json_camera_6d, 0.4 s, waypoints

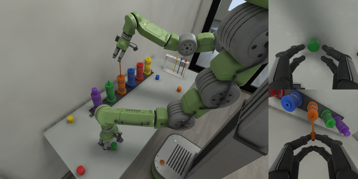R -110 -207 858, -42 59 69, -23 66 -71, 6, tips 18 -11 145, 18 11 145, -18 5 143, -18 -6 143. L -126 290 728, -2 73 68, -64 52 -57, 47, tips 18 31 147, 18 -31 147, -18 -31 146, -18 31 147. Base. Camera 1507, 2 -73 -69
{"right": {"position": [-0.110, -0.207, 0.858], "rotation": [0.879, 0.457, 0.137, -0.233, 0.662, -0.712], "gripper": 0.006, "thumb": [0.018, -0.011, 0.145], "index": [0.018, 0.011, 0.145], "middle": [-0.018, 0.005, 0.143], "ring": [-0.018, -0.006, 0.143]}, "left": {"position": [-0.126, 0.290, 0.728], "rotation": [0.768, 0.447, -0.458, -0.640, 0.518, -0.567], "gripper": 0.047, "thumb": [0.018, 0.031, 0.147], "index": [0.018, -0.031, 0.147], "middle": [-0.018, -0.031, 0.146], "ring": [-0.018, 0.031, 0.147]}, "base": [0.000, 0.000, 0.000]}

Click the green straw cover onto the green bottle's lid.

{"right": {"position": [-0.111, -0.140, 0.922], "rotation": [0.877, 0.459, 0.140, -0.233, 0.662, -0.712], "gripper": 0.000, "thumb": [0.018, 0.004, 0.138], "index": [0.018, -0.011, 0.134], "middle": [-0.018, -0.010, 0.136], "ring": [-0.018, 0.010, 0.136]}, "left": {"position": [-0.126, 0.294, 0.731], "rotation": [0.769, 0.449, -0.456, -0.639, 0.517, -0.569], "gripper": 0.046, "thumb": [0.018, 0.031, 0.146], "index": [0.018, -0.031, 0.146], "middle": [-0.018, -0.031, 0.146], "ring": [-0.018, 0.031, 0.147]}, "base": [0.000, 0.000, 0.000]}
